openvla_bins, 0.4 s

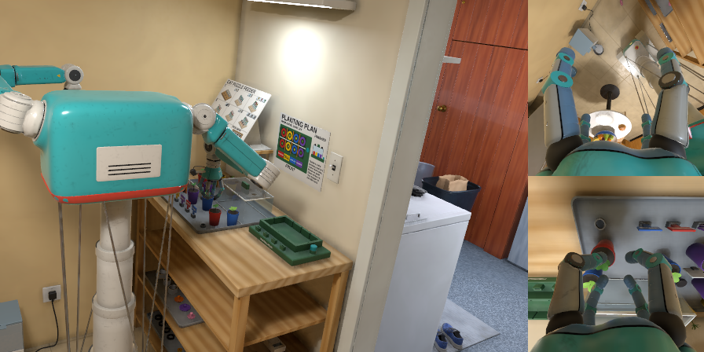R -224 78 1988, -12 94 32, 21 -29 93, 38, tips 0 -26 123, 26 0 123, 0 26 123, -26 0 123. L -728 -172 1804, -12 94 32, 84 -8 54, 126, tips 0 73 123, 73 0 123, 0 -73 123, -73 0 123. Base. Camera 872, 12 -94 -32

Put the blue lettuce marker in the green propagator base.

80 125 152 128 128 128 77 128 128 128 128 128 128 128 128 128 128 128 128 128 128 128 128 128 128 255 128 128 128 128 128 128 128 128 128 128 128 128 128 128 128
